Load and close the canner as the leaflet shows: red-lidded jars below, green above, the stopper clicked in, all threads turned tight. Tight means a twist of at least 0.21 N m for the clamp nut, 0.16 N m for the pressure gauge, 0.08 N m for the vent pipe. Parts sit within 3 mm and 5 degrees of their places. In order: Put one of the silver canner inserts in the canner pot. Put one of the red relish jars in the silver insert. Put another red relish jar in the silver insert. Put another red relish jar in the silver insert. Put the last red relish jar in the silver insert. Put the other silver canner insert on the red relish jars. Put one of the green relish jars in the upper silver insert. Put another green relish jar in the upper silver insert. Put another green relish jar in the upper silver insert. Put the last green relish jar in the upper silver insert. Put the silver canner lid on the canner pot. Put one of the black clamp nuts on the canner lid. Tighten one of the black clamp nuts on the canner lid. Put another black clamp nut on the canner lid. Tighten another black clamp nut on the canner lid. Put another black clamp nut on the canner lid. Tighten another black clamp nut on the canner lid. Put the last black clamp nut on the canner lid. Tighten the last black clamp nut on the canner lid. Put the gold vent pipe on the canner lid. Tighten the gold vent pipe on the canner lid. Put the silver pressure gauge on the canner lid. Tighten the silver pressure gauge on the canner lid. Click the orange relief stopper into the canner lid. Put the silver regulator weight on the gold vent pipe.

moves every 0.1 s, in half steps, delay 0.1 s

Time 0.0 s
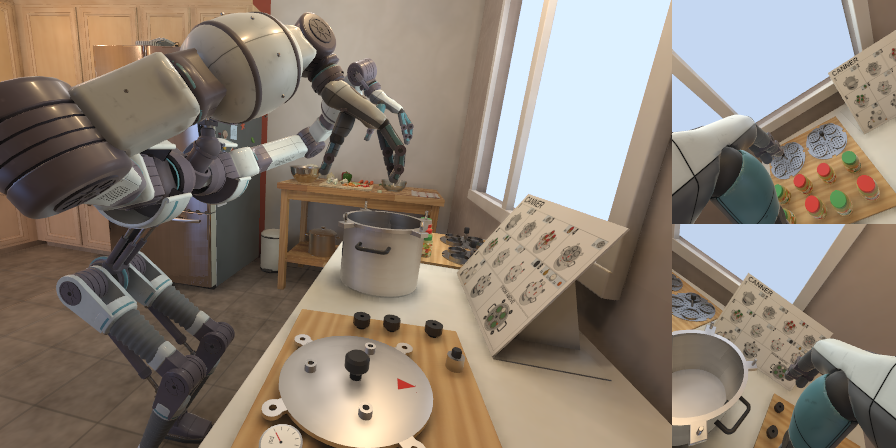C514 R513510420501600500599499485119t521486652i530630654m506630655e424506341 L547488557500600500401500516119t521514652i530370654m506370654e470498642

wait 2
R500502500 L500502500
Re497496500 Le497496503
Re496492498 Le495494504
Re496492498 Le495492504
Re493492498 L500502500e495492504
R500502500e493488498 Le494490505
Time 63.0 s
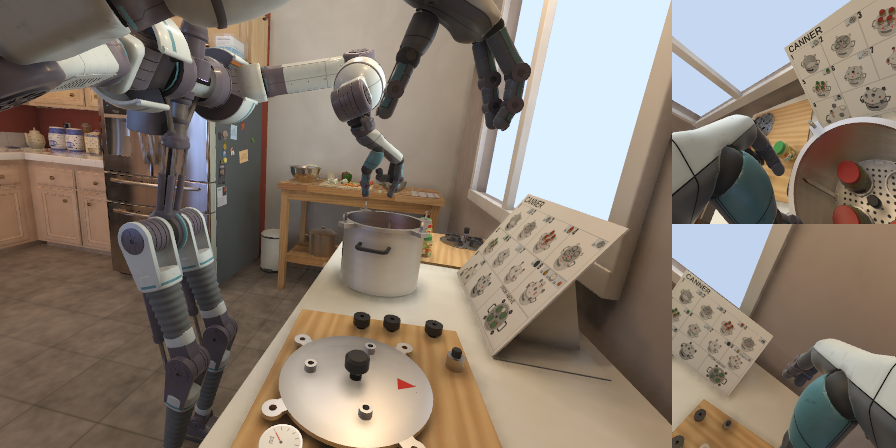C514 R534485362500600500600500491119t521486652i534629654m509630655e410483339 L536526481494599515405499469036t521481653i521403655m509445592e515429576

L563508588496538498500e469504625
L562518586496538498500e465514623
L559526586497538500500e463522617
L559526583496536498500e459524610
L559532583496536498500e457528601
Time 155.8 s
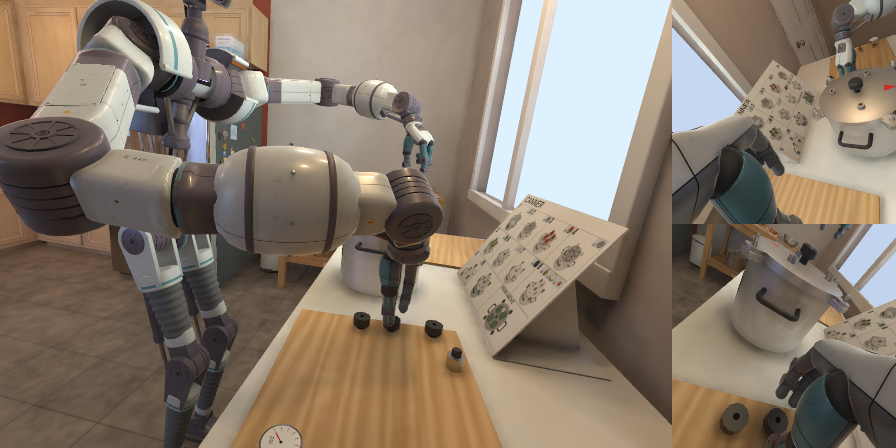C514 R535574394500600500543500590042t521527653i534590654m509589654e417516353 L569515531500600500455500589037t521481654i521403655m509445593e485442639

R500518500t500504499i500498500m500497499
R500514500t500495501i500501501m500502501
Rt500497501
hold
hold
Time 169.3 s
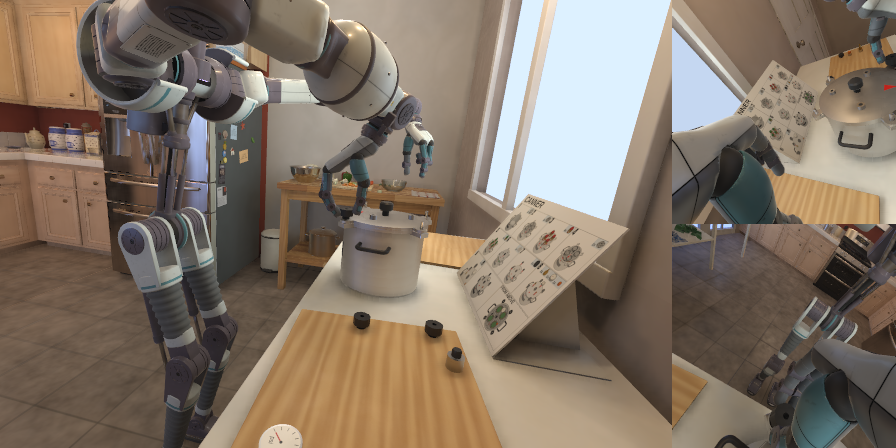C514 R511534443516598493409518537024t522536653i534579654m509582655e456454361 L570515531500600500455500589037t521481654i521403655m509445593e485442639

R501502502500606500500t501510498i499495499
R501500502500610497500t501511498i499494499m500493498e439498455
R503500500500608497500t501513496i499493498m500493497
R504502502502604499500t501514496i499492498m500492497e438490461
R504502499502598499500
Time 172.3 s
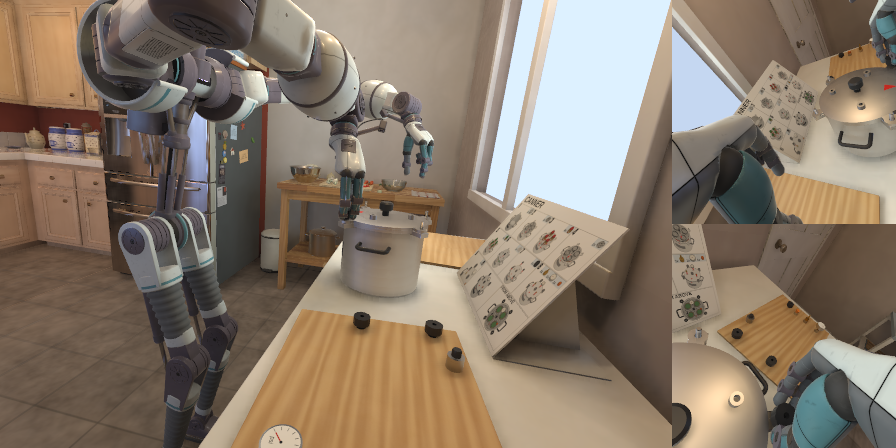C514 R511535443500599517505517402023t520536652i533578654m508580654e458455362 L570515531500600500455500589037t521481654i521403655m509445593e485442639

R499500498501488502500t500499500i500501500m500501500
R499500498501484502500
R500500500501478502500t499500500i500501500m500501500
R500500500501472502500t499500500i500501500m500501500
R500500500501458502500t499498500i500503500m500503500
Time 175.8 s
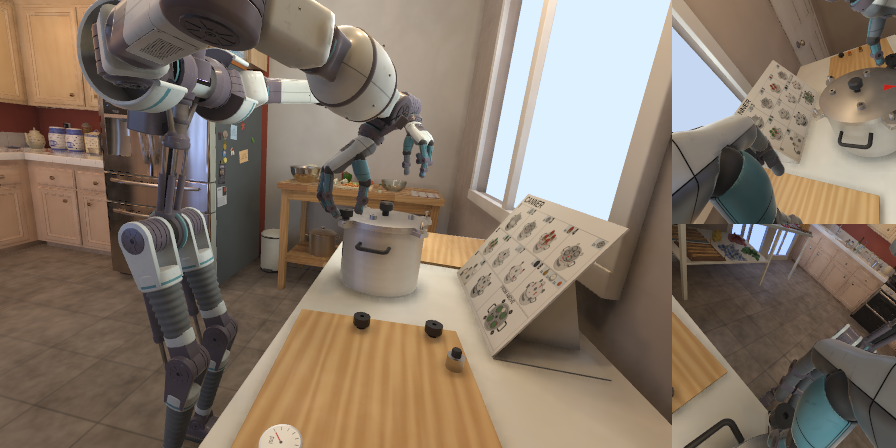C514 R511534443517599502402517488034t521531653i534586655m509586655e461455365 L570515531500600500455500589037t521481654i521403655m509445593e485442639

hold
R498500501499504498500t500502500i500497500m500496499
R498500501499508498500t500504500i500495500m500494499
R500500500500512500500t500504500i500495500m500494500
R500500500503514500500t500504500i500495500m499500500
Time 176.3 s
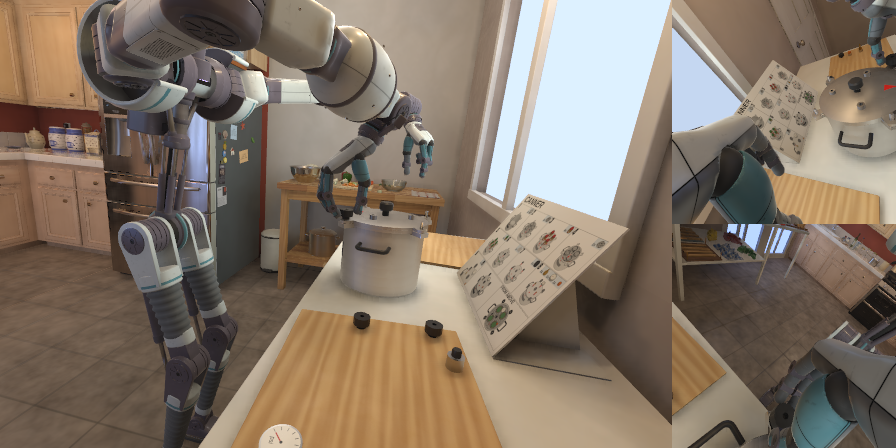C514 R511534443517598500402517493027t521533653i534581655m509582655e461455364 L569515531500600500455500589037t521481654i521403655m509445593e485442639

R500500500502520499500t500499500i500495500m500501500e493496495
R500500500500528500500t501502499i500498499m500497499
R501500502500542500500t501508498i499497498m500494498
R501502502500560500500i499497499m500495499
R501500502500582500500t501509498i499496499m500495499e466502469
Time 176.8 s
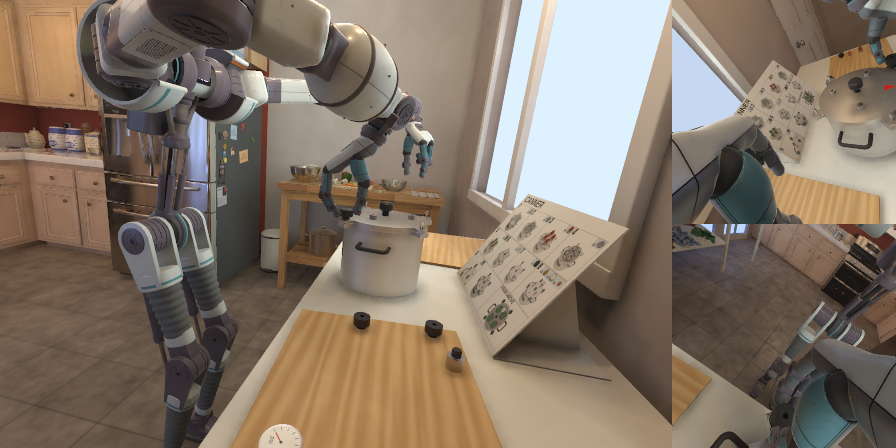C514 R511535443517598495405518528025t521535653i534580654m509581654e457456361 L569515531500600500455500589037t521481654i521403655m509445593e485442639

R501500502500600500500t501510498i499494499
R501500502499608498500t501511498m499493498e443500457
R503500500500610497500t501513497i499493498
R504502499502606499500t502515496i499492498m500492497e434492456
R504502499502602499500t501515496
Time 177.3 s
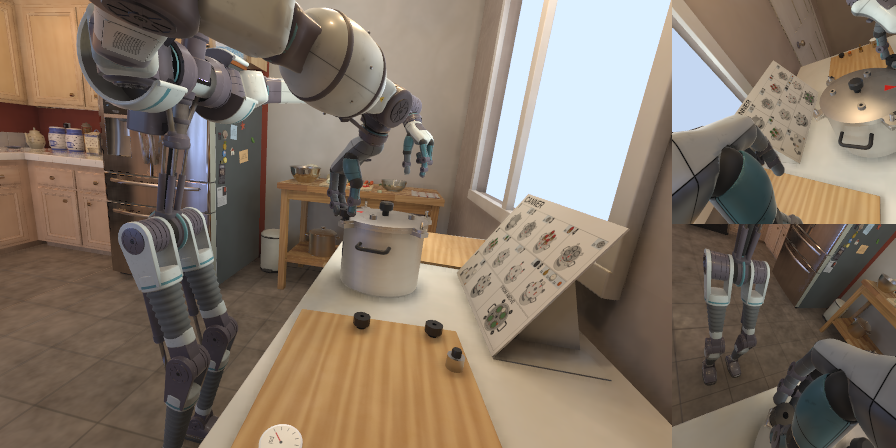C514 R511534443504598482471518594023t521536653i534580655m509580654e443455351 L569515531500600500455500589037t521481654i521403655m509445593e485442639

R504502499500594497500m500492497
R504502499500586497500e451484473
R503502497500582497500
R503502497500578497500
R503502497499574498500
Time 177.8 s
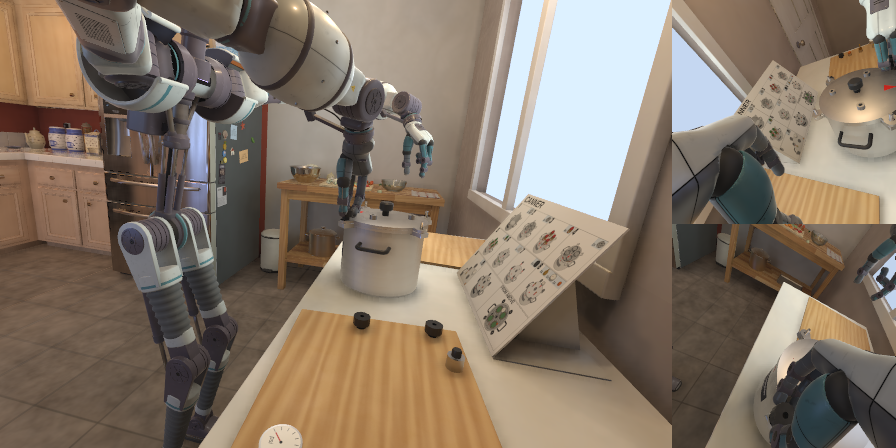C514 R511534443491598485549518585023t522536653i534579655m509580654e432452345 L569515531500600500455500589037t521481654i521403655m509445593e485442639

R503502497499574498500
R503502497497574497500
R503502497497574497500
R503502497497576500500
R503502497497582500500
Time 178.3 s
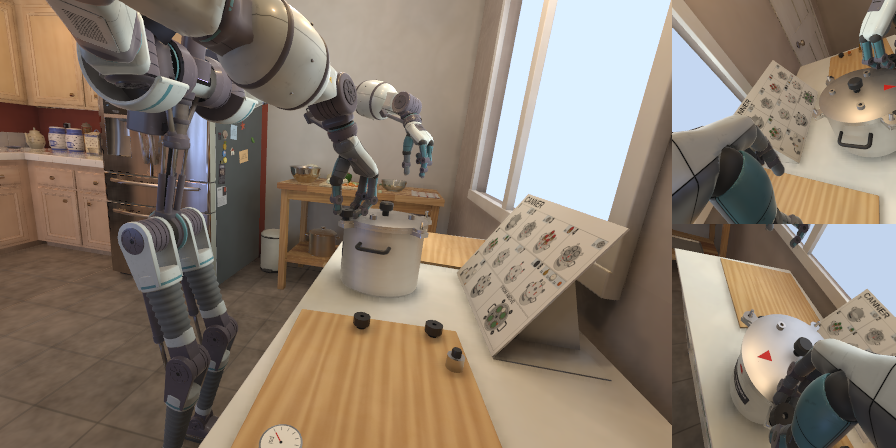C514 R511534443483598495593517533023t522535653i534579655m509579654e430452344 L569515531500600500455500589037t521481654i521403655m509445593e485442639

R502504496497584500500
R500502497497588500500e543502524
R500502497496594501500
R500502497496600501500e569502542
R499502498496606501500
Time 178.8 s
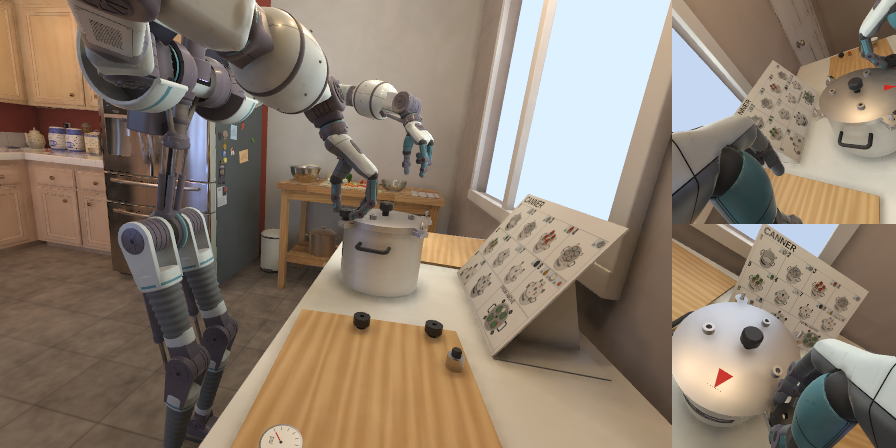C514 R511534443486598510585518451023t522535653i534579655m509579654e442454350 L569515531500600500455500589037t521481654i521403655m509445593e485442639

R497502497496610501500e576508551
R497502497497610503500
R497502500495598504500e560514546
R497500500495572504500e545496538
R497500500497544503500
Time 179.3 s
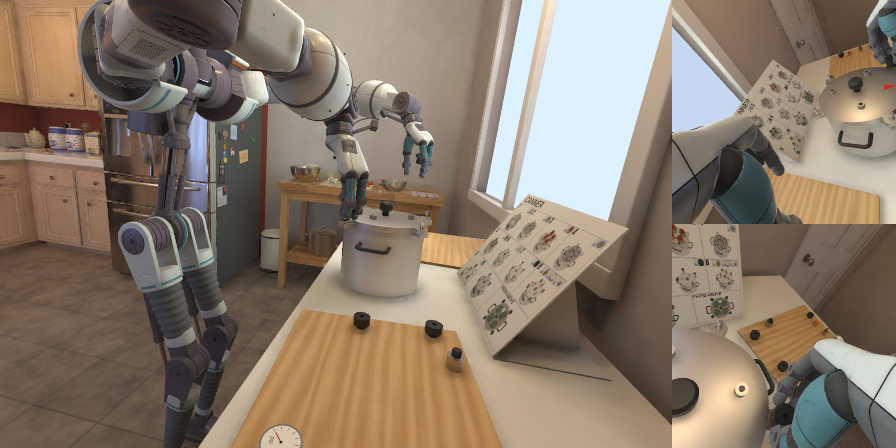C514 R511535443499598518513518402023t521535653i534579654m509579654e457456361 L570515531500600500455500589037t521481654i521403655m509445593e485442639

R497500500498520504500
R500500500
Rt501511497i498495498m500496498
hold
R498500501500498500500t500506499i499497499m500498499
R498500501500494500500t500501500i501499500m500499500
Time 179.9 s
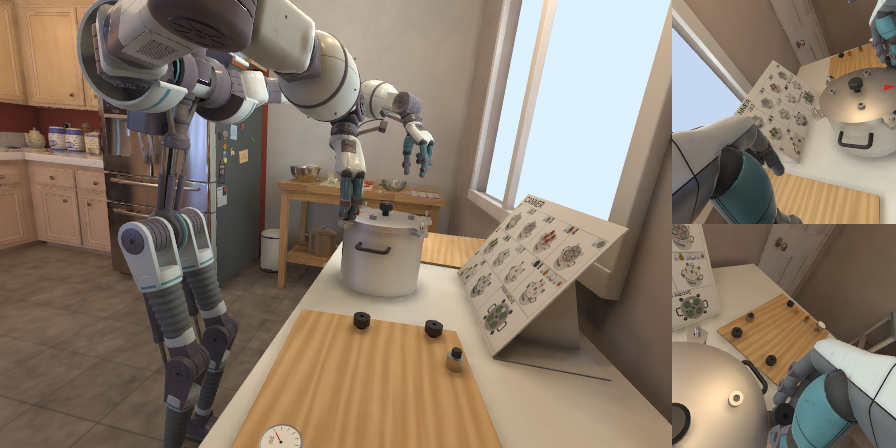C514 R511535443499599517504517402024t521535653i533579654m509580654e459456362 L569515531500600500455500589037t521481654i521403655m509445593e485442639

R499500498500490500500t500499500i501500500m500499500
R500500500500488500500m500501500
R500502500500484500500t500499500i500501500e493490495
R500502500500478500500m500502500
R501500502500468500500t500496500i499504500m500504500
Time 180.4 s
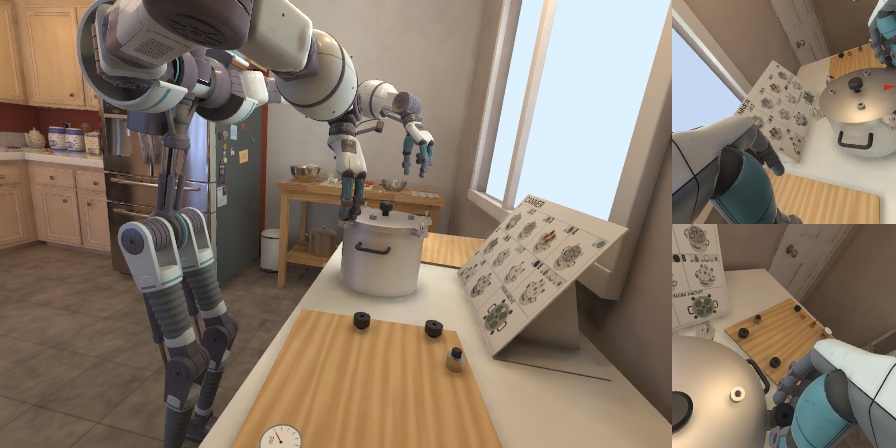C514 R511535443497599517516517403027t521533653i535581655m509581654e457455361 L569515531500600500455500589037t521481654i521403655m509445593e485442639

R501500502503452500500m500504500
R503500500503432500500t500498500e461488470
R503500500503410500500i500502500
R501500502503396500500e435486453
R498500501504392499500
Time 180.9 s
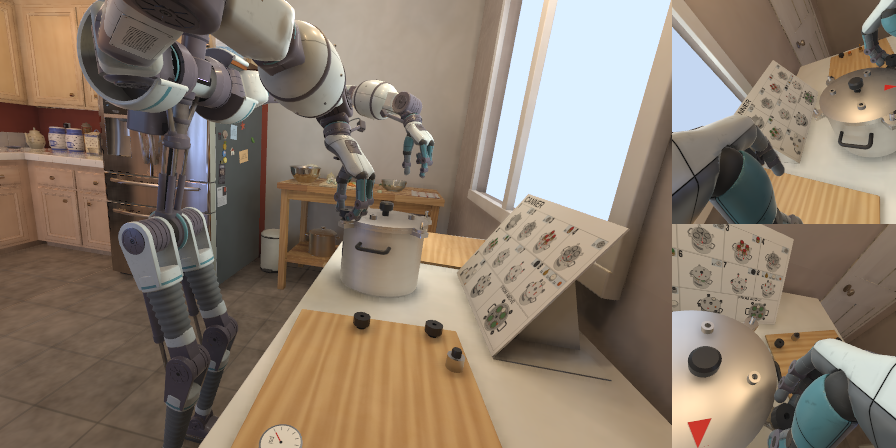C514 R511535443487598511570518431034t521530653i534585654m509585654e447452353 L570515531500600500455500589037t521481654i521403655m509445593e485442639

R498500501504396499500e427494454
R501500502504402499500i500501500
R501500502504408499500e447494471
R500500500506414500500e459482479
R498500501506420500500
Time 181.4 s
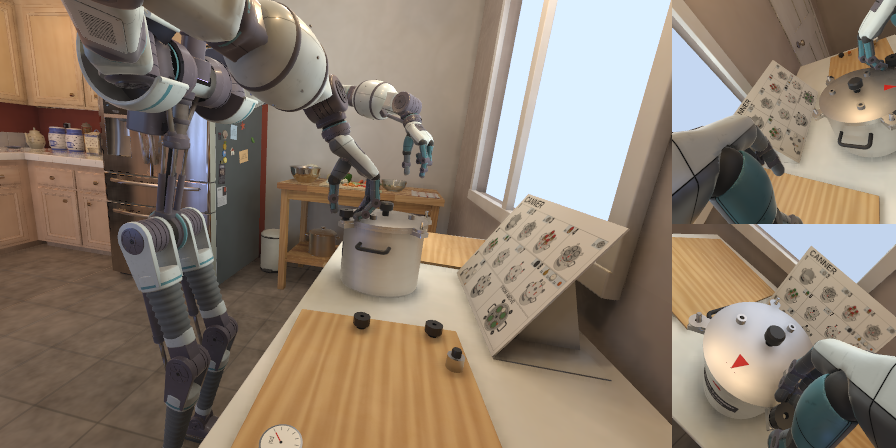C514 R511535443483598495597518516035t521530653i534585654m509585654e433449345 L569515531500600500455500589037t521481654i521403655m509445593e485442639

R498498501504424499500e481492493
R500500500503426500500
R500498500504428502500
R498502501504428502500
R500500500504426502500
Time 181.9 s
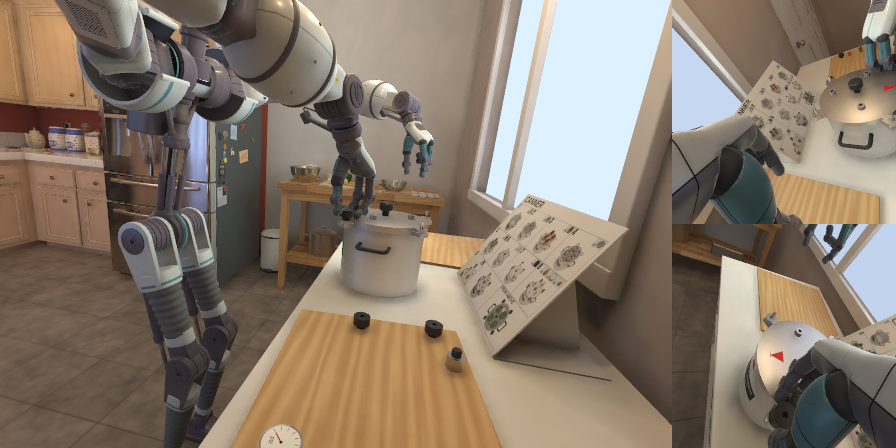C514 R511535443490598486563518576035t521530653i534586654m509585654e431449345 L569515531500600500455500589037t521481654i521403655m509445593e485442639

R500500500503424503500e522536508
R498498501501422502500e529546512
R497500503501418502500
R498498501501412502500
R497500500500402503500e558512535
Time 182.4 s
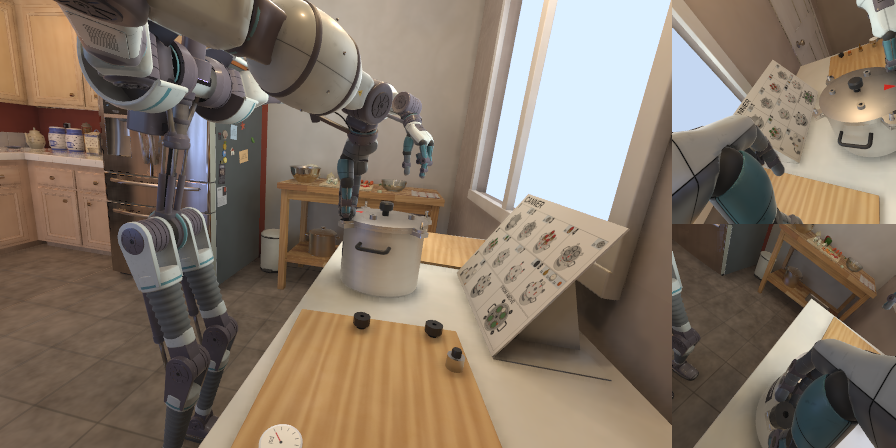C514 R511534442503598483495518598035t521530653i534586654m509586654e439457348 L569515531500600500455500589037t521481654i521403655m509445593e485442639

R497500500500394503500
R498500501500390503500e567502546
R497500500498390504500
R499498498497390503500e561490548
R499500498498392501500e555474547
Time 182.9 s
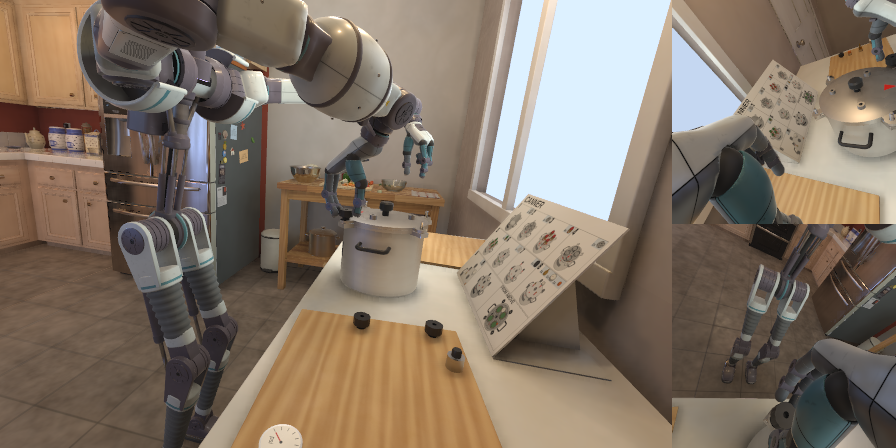C514 R511535443516598493414518548035t521530653i534586654m509586654e455458359 L570515531500600500455500589037t521481654i521403655m509445593e485442639

R500498500497410503500
R500500500497436503500e529486528
R500500500498464501500
R500498500497486500500
hold
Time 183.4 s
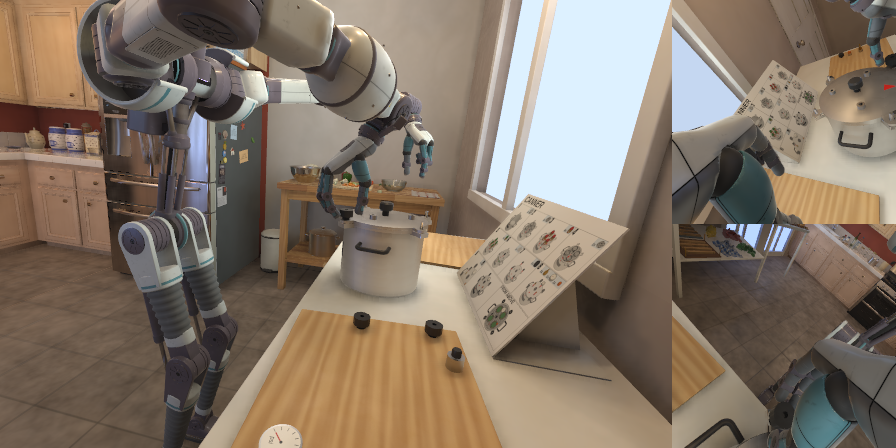C514 R511534443518598503402518489035t521530653i534586654m509586654e461454365 L570515531500600500455500589037t521481654i521403655m509445593e485442639

hold
R500500500500504500500
R500500500500508500500t500504500i500497500m500496500
R499500498500512500500t500505500i500496500m500495500
R500500500500514500500i500496500m500495500
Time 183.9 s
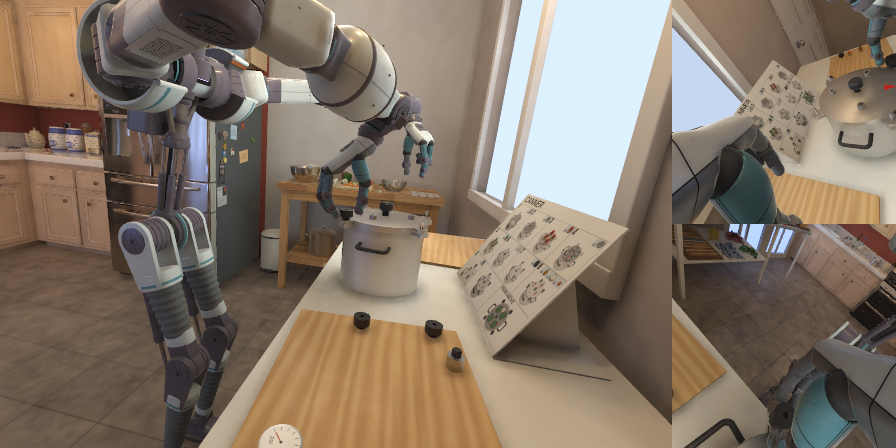C514 R511535443518598501402518492031t521532653i534584654m509584654e460455364 L569515531500600500455500589037t521481654i521403655m509445593e485442639

R500500500500520500500t500504500i500496500m500495500
R500500500500528500500t500499500i500496500m501500500
R500500500500542500500t501505499i499498500m500498499e487500487
R500500500500560500500t502512497i499496499m500495498
R501500502500582500500t503518495i499494498m499492497e466504469
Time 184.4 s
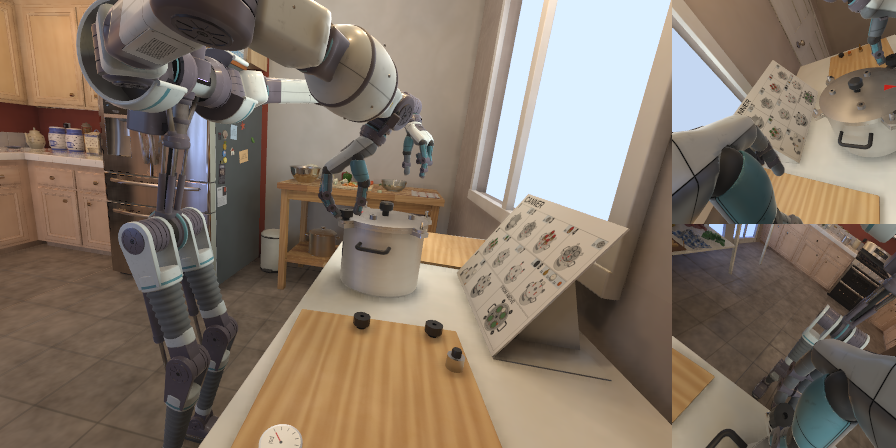C514 R511535443517598496404518521026t521534653i534581655m509581655e457456361 L569515531500600500455500589037t521481654i521403655m509445593e485442639

R501500502500600500500
R501500502502610499500t502517496i499492498m499491497e441502455
R501500502502610499500
R503500500500606497500e436492457
R503502500500602497500m500492497
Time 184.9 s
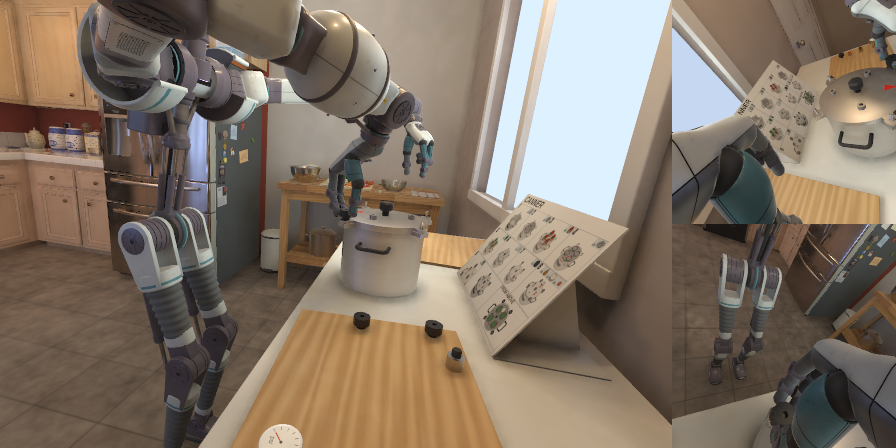C514 R511535443506598483461518590023t521536653i534580655m508579654e444455351 L569515531500600500455500589037t521481654i521403655m509445593e485442639

R503502500500594497500e443486467
R502502499502588499500
R502502499500582497500
R502502499500578497500e465482483
R502502499500576497500
